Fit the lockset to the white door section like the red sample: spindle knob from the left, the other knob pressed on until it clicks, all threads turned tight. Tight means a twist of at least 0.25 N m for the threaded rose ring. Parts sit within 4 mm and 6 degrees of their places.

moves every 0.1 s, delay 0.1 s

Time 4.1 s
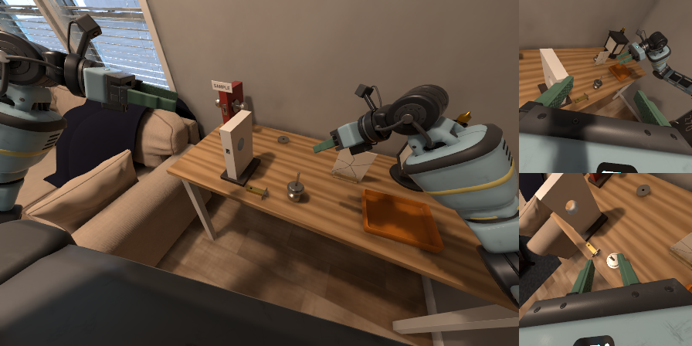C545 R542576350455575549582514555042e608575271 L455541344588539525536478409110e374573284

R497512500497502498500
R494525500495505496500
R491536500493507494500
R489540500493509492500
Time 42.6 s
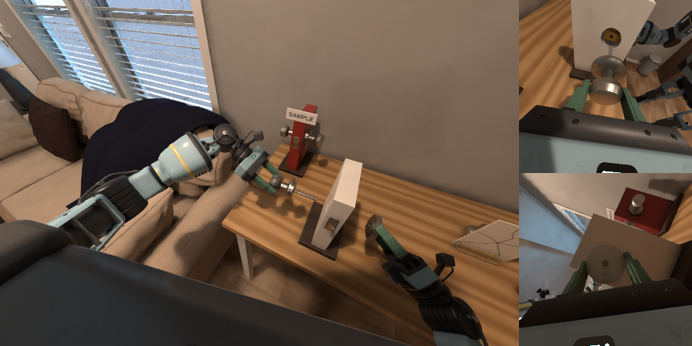C545 R572603306447468579527582551063e589621186 L516604336575549457454493412054e417584308

L515501495
L513500495
L511499495500500499500
hold
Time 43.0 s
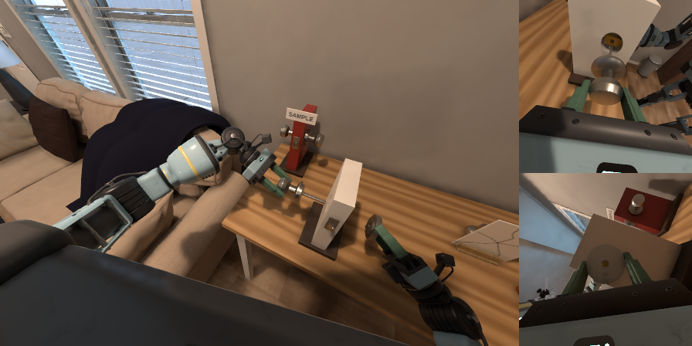C545 R572603306447468579526582551063e589621186 L521605335576548456453494412054e421585309

L502500499
hold
hold
L502499498
L505499496
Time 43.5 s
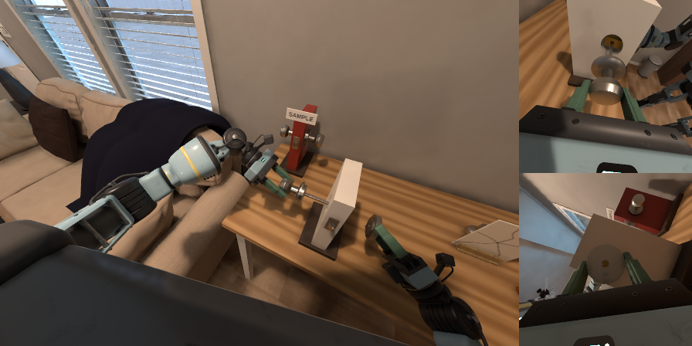C545 R572603306447468579526582551063e589621186 L522605334576548456453495412054e422586309

L507499495
L508499495
L507500496
L505500497
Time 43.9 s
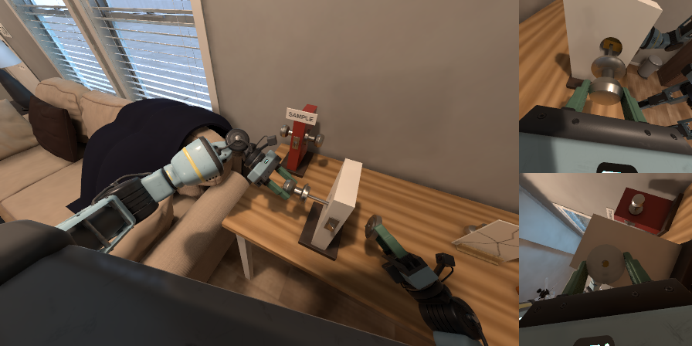C545 R572603306447468579526582551063e589621186 L525605332576548456453495412054e423586309

L503500498
hold
L500499500
hold
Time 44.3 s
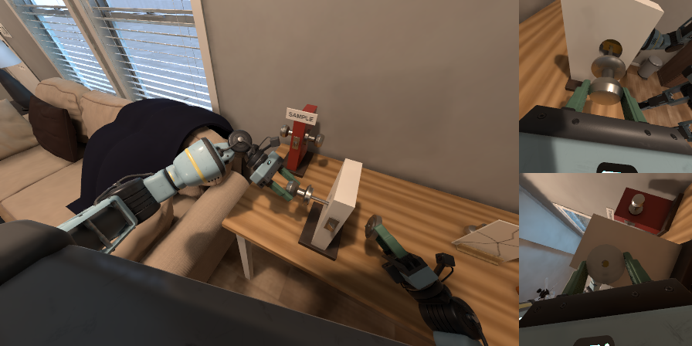C545 R572603306447468579526582551063e589621186 L527605331576548456453495412054e424586309

L501499500
L505499497
L510499494
L516500492
L518500491
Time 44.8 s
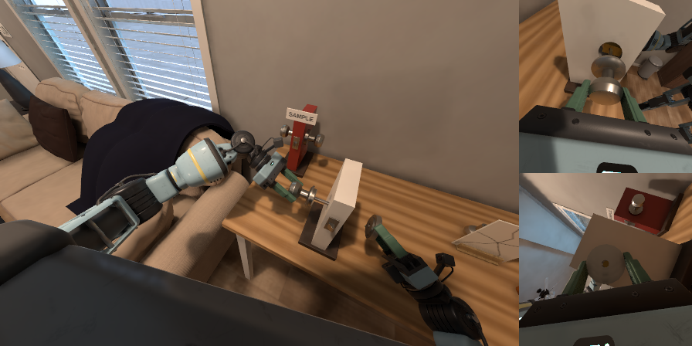C545 R572603306447468579526582551063e589621186 L530605330576548456453495412054e425587309

L518500490
L517499491
L514499493
L511500494
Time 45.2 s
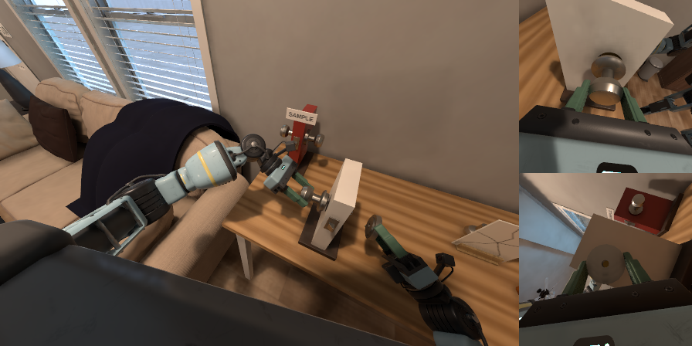C545 R572603306447468579526582551063e589621186 L537605326576548456453495412054e430587309

L507500496
L505500497
hold
hold
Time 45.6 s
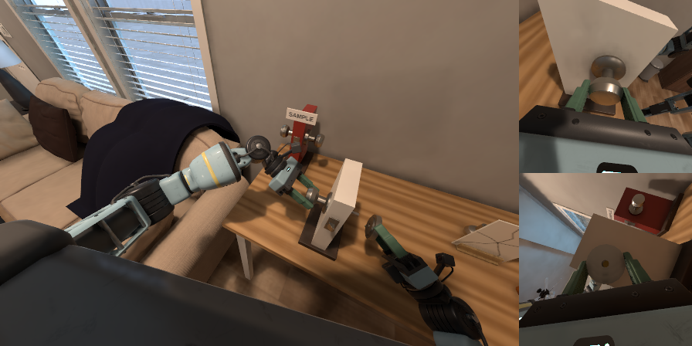C545 R572603306447468579527582551063e589621186 L540605325576548456453495412054e432587310

hold
R498498505
R495496510501500501500
R492495514
R491495514
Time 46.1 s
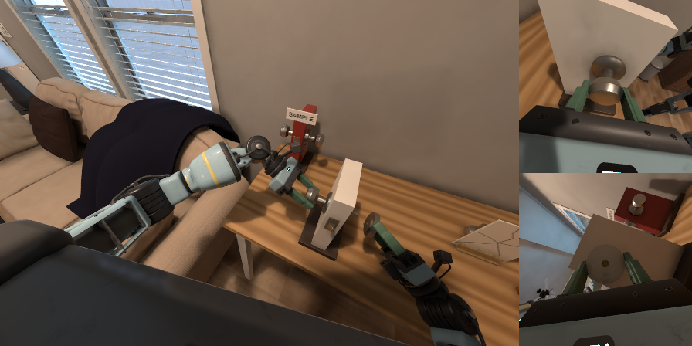C545 R571602308447468579526582551063e589622188 L540605325576548457453495412054e432587310

R491497511
R491499507
R492500505
R494500503
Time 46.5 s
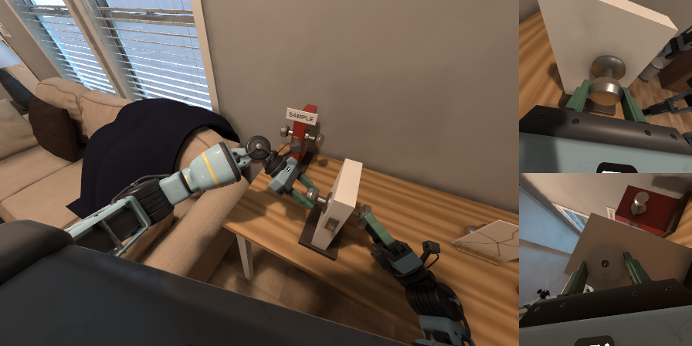C545 R567601313448467579526582551063e588623193 L540605325576548456453495412054e432587310

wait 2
R500500500
hold
R500500501
R496500503
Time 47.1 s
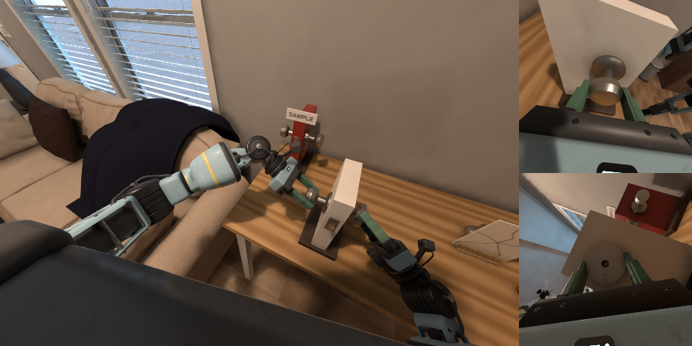C545 R565601313448467579526582551063e588624193 L540605325576548457453495412054e432587310

R491499505
R488499506
R489499506
R491500505
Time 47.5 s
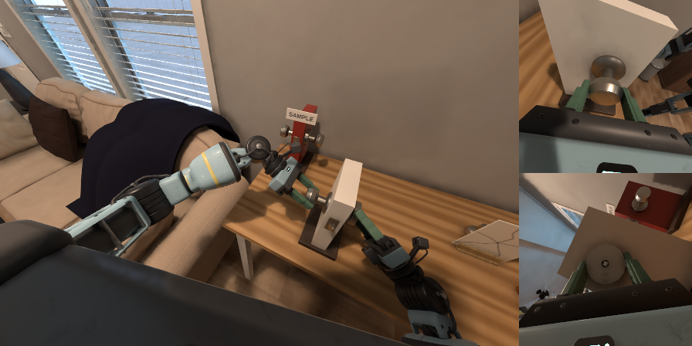C545 R562601315448467579526582551063e587624195 L540605325576548457453495412054e432587310

R494500504500499500514
R496500502
hold
hold
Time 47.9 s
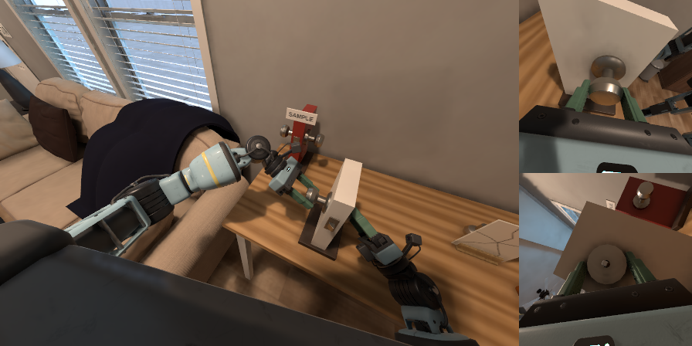C545 R559601317447467578525582552076e586625197 L540605325576548457453495412054e432587310

hold
R498502502499497499500
R498502502498493497500
R498502503496490494500
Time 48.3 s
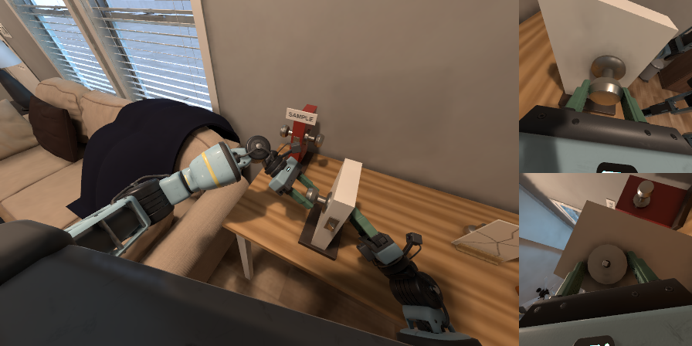C545 R559601317446468578526582552076e587624197 L540605325576548457453495412054e432587310

R498502502495489493500
R498502502495488492500
R498501501496487492500
R498502501495486492500
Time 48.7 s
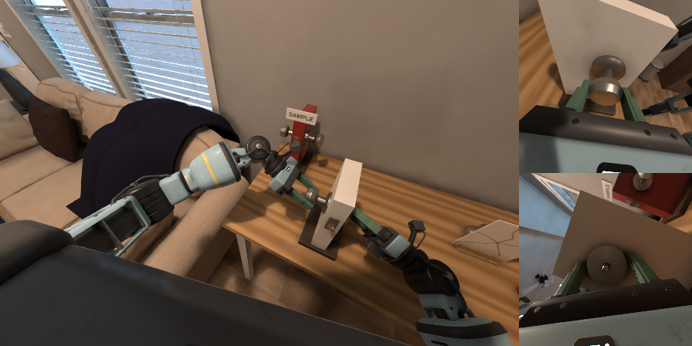C545 R559601317430480568525582551077e601619202 L540605325576548457453495412054e432587310

R498502500495486491500
R499502499495487491500
R500501499496489492500
R501500500497490494500
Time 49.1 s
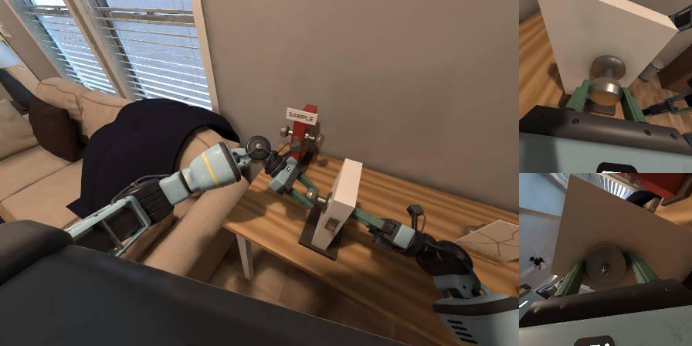C545 R558601317417492555526582551077e612612210 L540605325576548457453495412054e432587310

R501500500500492494500
R501500499516496487500
R501500499535499479500
R500500500544499476500
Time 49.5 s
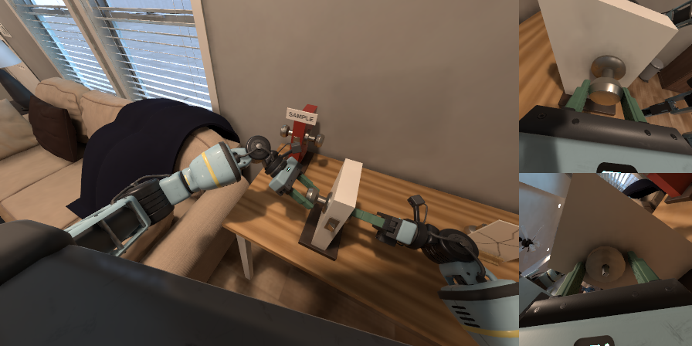C545 R558602316411500546533569564077e616609215 L540605325576548457453495412054e432587310

R500500500546499476500
R500500500546500476500
R500500500545500476500
R500500500545500476500
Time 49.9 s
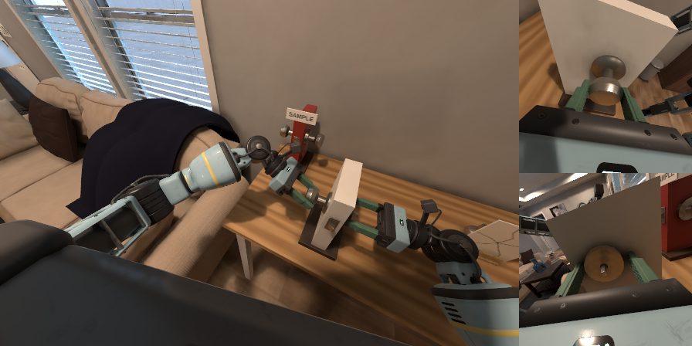C545 R558601316411500546546499589077e609614215 L540605325576548457453495412054e432587310

R501500500545500476500
R500501500545499475500
R500500500545499475500e484508504
R501500500546500476500
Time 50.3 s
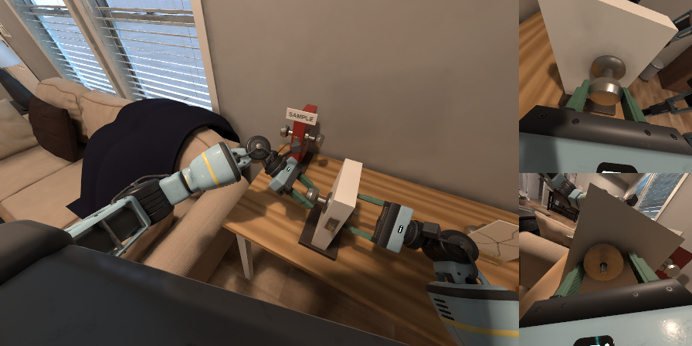C545 R558602317411501546532430564077e604617216 L540605325576548457453495412054e432587310

R500500500543500478500
R500501500526500485500
R500500500509499494500
hold
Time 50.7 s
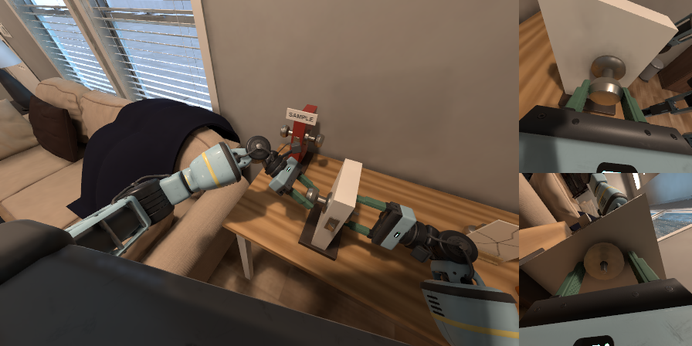C545 R558602317411501546511403522077e598620217 L540605325576548457453495412054e432587310

hold
hold
R501500500500500500460
R501500500500500500460
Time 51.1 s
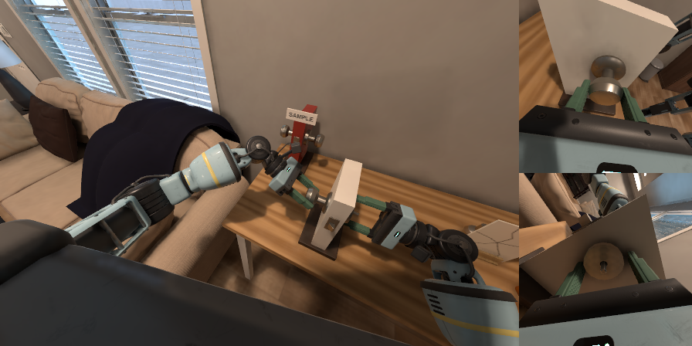C545 R558602317411501545510403522076e598620217 L540605325576548457453495412054e432587310

R500500500500500501460
R501499500500501501490
R500499500500501500490
R499499501501500500490
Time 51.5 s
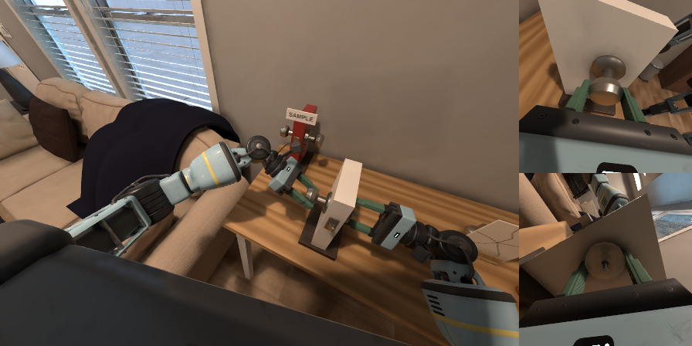C545 R558602317411501546510403522064e598620217 L540605325576548456453494412054e432587310

hold
R498499502500500501500
R497499502489500507500
R497499502470501517500
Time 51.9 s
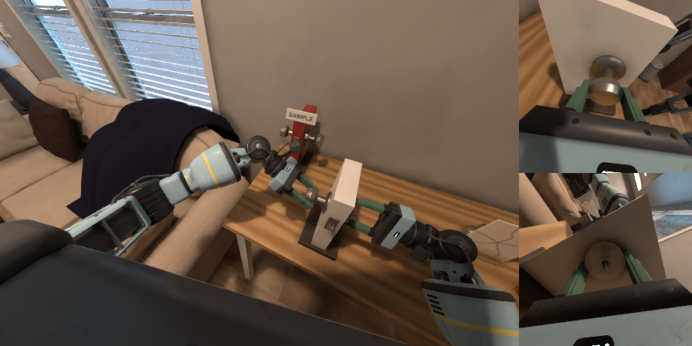C545 R558602317411501545511403523064e598620217 L540605325576548457453495412054e432587310

R498499502457501524500
R498498502452501526500
R498498502451501527500
R498498502450502528500
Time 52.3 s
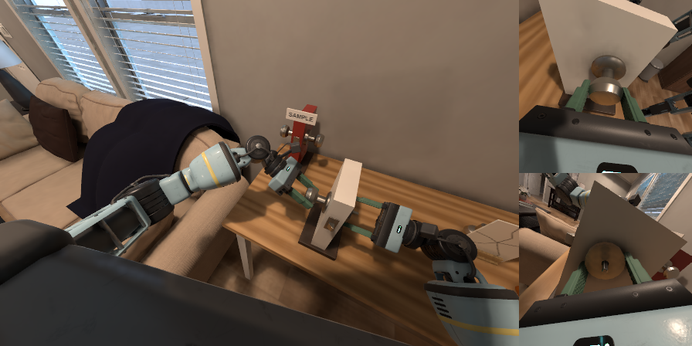C545 R558602317411501545536443574064e603618217 L540605325576548457453494412054e432587310

R499498503451502528500
R499498503451502527500
R499498504451502527500
R499498504451502527500
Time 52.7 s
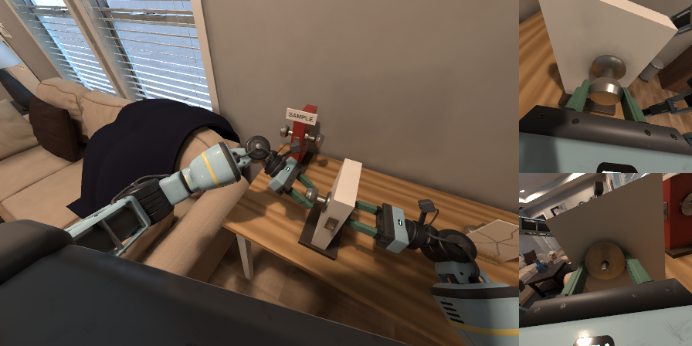C545 R557602316411501545544522587064e609614216 L540605325576548457453494412054e432587310

R500498505451502527500
R500498505450502527500e513489502
R500498505450502527500
R500499505450502527500
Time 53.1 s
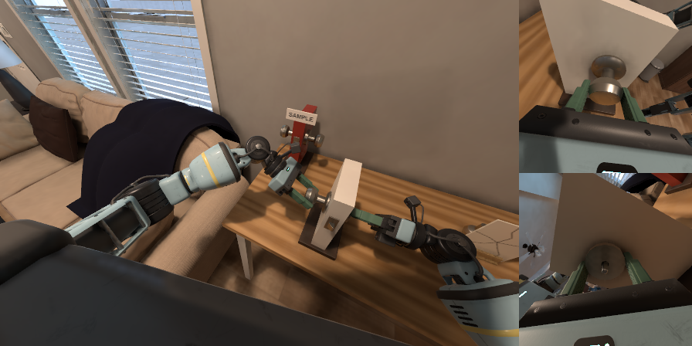C545 R557602316411500545523587545064e616609215 L540605325576548457454494411054e432588310

R500499505450501526500
R500499505451501526500
R500500505450501526500
R500500504450502526500
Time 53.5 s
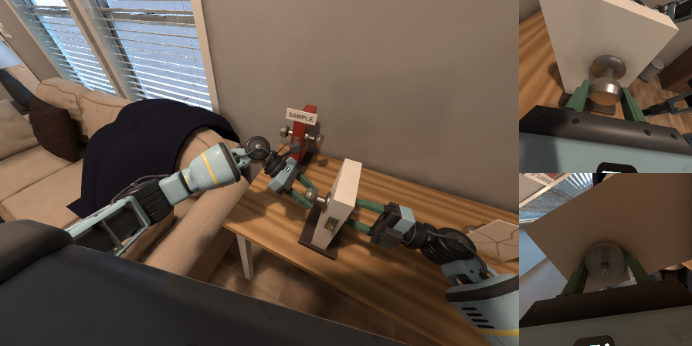C545 R557602316411500545487596474063e622603216 L540605325576548457454494411054e432588310

R500500504450501526500
R500500504450501526500
R500500504450501526500
R500500504450500526500
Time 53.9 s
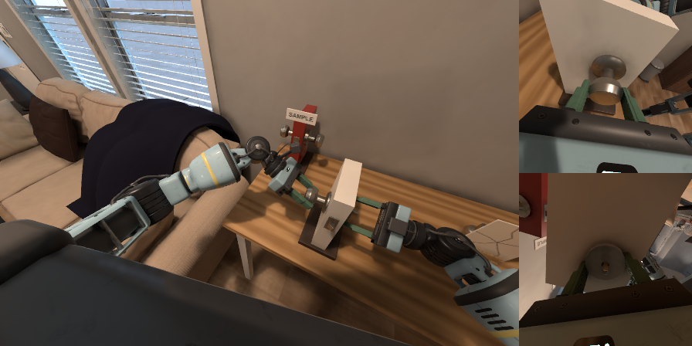C545 R557602317411500546459543420063e628595217 L540605325576548457454494411054e432588310

R500500504450500526500
R500500503450500526500
R500501503450500527500
R500501503451501527500
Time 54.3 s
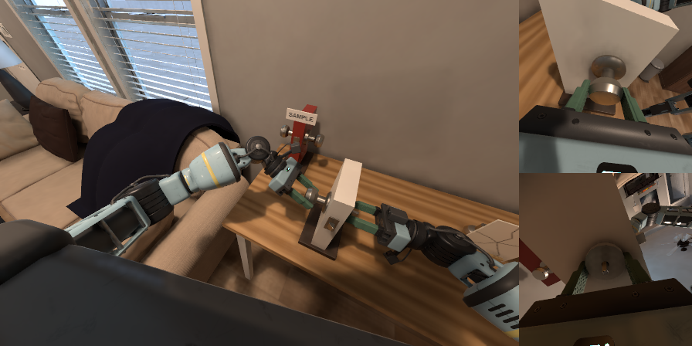C545 R557602317411500545458464417062e632588220 L540605325576548457454494412054e432587310

R500501502451501526500
R500500502450500526490
R500500501460500521500
R500499501480501511500
